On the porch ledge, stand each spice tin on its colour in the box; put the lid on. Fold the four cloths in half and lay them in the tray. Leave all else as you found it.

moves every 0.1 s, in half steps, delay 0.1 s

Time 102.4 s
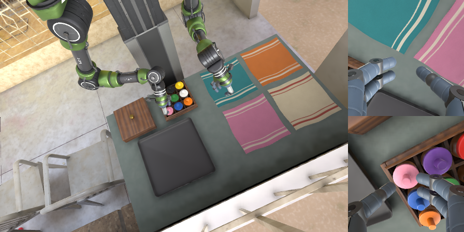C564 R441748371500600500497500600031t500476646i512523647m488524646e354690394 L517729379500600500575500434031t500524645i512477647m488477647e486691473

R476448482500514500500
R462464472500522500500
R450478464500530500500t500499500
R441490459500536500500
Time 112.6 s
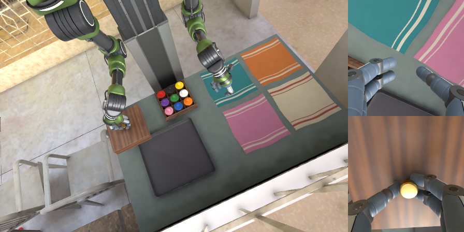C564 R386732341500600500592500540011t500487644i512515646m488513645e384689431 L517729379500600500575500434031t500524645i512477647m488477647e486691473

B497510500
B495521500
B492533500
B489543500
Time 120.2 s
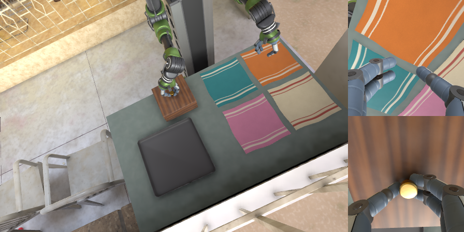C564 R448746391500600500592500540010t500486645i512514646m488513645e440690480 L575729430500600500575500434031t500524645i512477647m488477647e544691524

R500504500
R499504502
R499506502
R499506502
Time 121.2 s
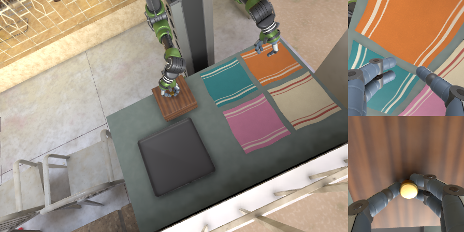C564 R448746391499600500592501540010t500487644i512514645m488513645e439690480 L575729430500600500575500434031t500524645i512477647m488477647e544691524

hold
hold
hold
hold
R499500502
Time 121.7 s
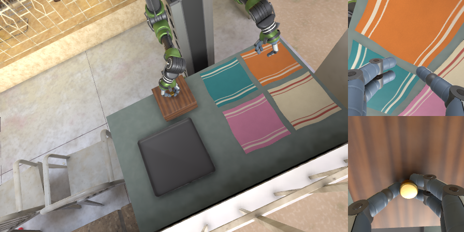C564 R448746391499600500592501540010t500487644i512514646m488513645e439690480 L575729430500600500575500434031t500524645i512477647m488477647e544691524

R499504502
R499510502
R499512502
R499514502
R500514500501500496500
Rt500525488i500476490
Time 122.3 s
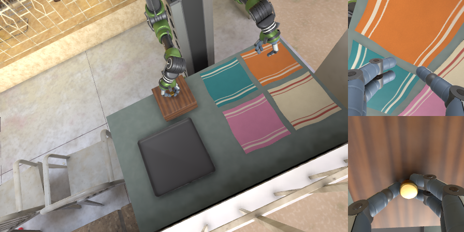C564 R448746391498600500592502540010t500487644i512514645m488513645e439690480 L575729430500600500575500434031t500524645i512477647m488477647e544691524

hold
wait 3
Rt500528484m500480491
hold
hold
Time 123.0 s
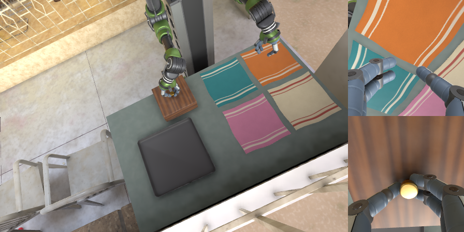C564 R448746390499600500592501540010t500487644i512514645m488513645e439690480 L575729430500600500575500434031t500524645i512477647m488477647e544691524

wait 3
R499520502
R499524502
R499528502
R499530504
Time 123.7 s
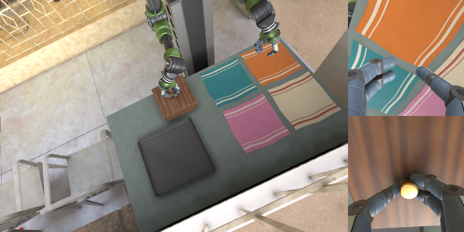C564 R448746390499600500592501540010t500487644i512514645m488513645e440690480 L575729430500600500575500434031t500524645i512477647m488477647e544691524

R499532504
hold
hold
hold
hold
R497534503
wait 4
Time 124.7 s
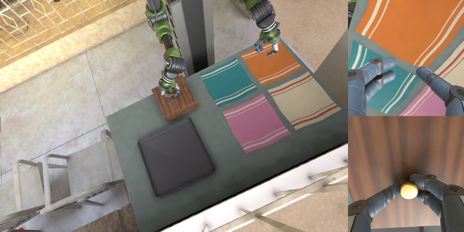C564 R448747390499600499592501540010t500487643i512514645m488513645e440690480 L575729430500600500575500434031t500524645i512477647m488477647e544691524

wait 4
R499528502
R499522504
R499516504
R497512503t500522490i500482494m500485494
Rt500508497i500494498m500495498
Rt500499500i500501500m500501500
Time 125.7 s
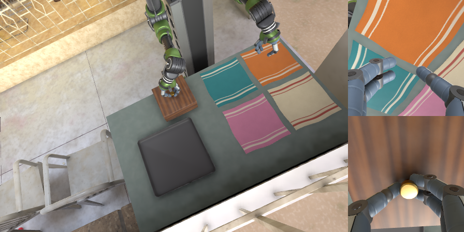C564 R448746390500600500592500540010t500487644i512514645m488513645e440690480 L575729430500600500575500434031t500524645i512477647m488477647e544691524

R499512504t500497500i500502500m500502500
Rt500496500i500503500m500503500
Rt500495501i500504501m500504501
Rt500486502i500513502m500513502
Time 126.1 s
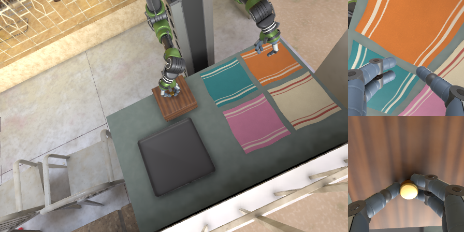C564 R448747391500600500592500540013t500485643i512515644m488514644e440690480 L575729430500600500575500434031t500524645i512477647m488477647e544691524

Rt500483503i500516503m500517503
R499510502t500481503i500518503m500518503
Rt500484503i500516503m500516503
R499510502t500487502i500513502m500514502
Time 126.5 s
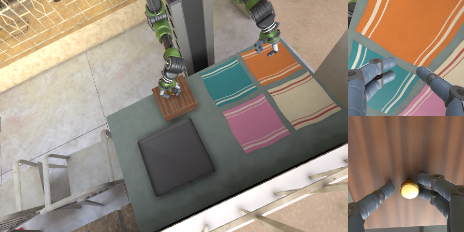C564 R448746391500600500592500540036t500472644i512526645m488525645e440690480 L575729430500600500575500434031t500524645i512477647m488477647e544691524

R499506502t500490502i500511502
R499496502t500501500i500501500m500501500
R499482502t500516496i500488498m500488498
R500468500t500528491i500478495m500476495
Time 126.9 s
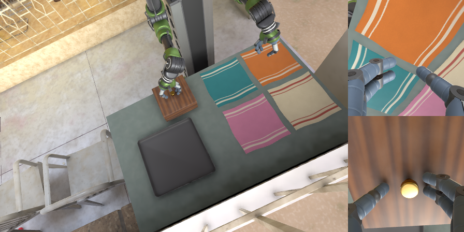C564 R448746391500600500592500540048t500467646i512532646m488532646e440690480 L575729430500600500575500434031t500524645i512477647m488477647e544691524

R502454501t500531487i500475492m500474492
R506450502501498498500t500491503i500506502m500506502
R515454500501490498500t500480508i500514504m500514504
R523466501501478498500t500481508i500513505m500514505
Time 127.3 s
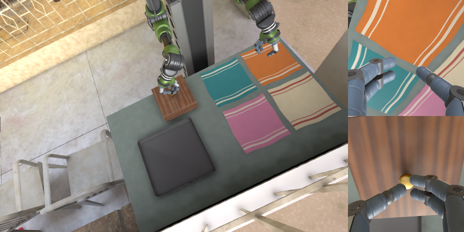C564 R448739391500600500591500540015t500485641i512518644m488517644e440690480 L575729430500600500575500434031t500524645i512477647m488477647e544691524

R535480500500468500500t500491502i500507501m500508501
R546494501500460500500t500496500i500503500
R551500503500458500500
R555502504500456500500t500497500i500502500m500502500
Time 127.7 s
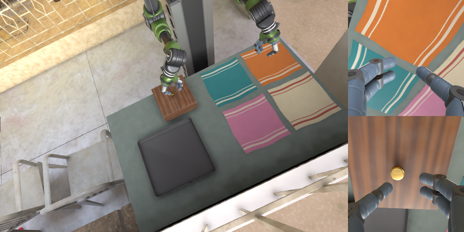C564 R454736391501600500583499555041t500470645i512529647m488529647e436690480 L575729430500600500575500434031t500524645i512477647m488477647e544691524

R555504506500456500500i500502500
R557504506500454500500t500498500i500502500m500502500
R557504506501454498500i500502500m500502500
R556504508501454498500t500498500i500502500m500503500
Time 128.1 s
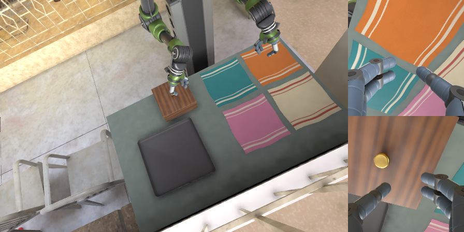C564 R463736392500600501567500574046t500468645i512531647m488531647e430689477 L575729430500600500575500434031t500524645i512477647m488477647e544691524

R558504509501456498500m500502500
R557504511499456498500t500498500i500502500m500502500
R559502513498456499500
R558502515498454499500t500498500i500502500m500502500 Lt500502500i500498500m500499500
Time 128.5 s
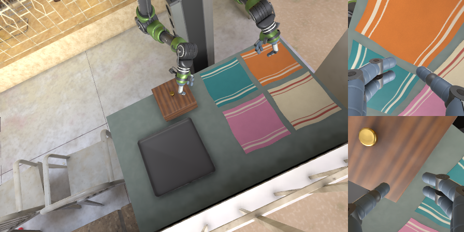C564 R472737393500600501547499588049t500466645i512533647m488533647e425689474 L575729430500600500575500434031t500524645i512477647m488477647e544691524

R557504517500454500500t500498500i500502500 L494504500500502500500
R557504517501454498500t500497500i500503500m500502500 L488510498500504500500t500503500i500497500m500497500
R557504519501456498500t500498500i500502500m500502500 L478518496500510500500m500498500
R558502522501456498500t500498500i500502500m500503500 L468526495500514500500t500502500i500497500m500497500
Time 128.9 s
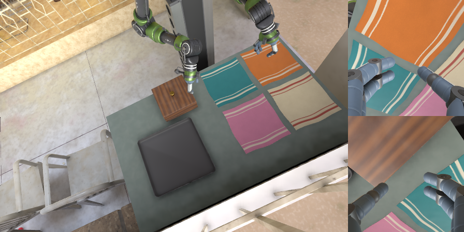C564 R481738395500600500524500597054t500464645i512535647m488534647e421689470 L574730430500600500574500433035t500527645i512475647m488475647e544691524

R558504524501456498500m500502500 L460532494500518500500t500502500
R557504525501454498500t500498500i500502500m500502500 L452538492500520500500t500503500i500497500m500497500
R557504525500454500500i500502500 L448542491500522500500
R558504528500454500500 L445544490500522500500t500503500i500497500m500497500
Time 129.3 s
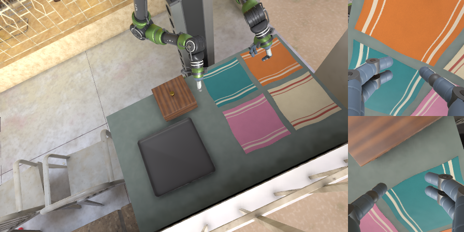C564 R490738399500600501500500600057t500462645i512536647m488537647e419690465 L568735428501600500568500426041t500529645i512472647m488472647e548690526

R557506527501456498500m500501500 L445544490499522502500
R554512529501456498500 L445544490499522502500t500503500i500497500m500497500
R545528524501464498500 L448544491499522502500t500502500
R535544521500472500500 L450546491500522500500t500503500i500497500m500497500
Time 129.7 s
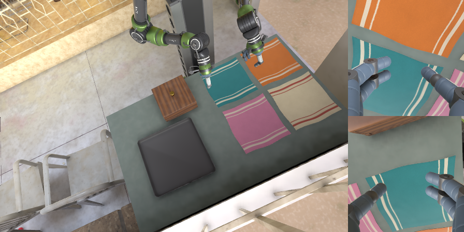C564 R499739403500600501475499597059t500462645i512537647m488537646e418691460 L559742427500600500558500419046t500532645i512469647m488469647e553690527

R523562513500482500500 L456548493500520500500
R514574508 L462552495500518500500t500503500i500497500m500497500
R505578504 L472556496
R501576502 L480558496499508502500t500503500i500497500m500497500
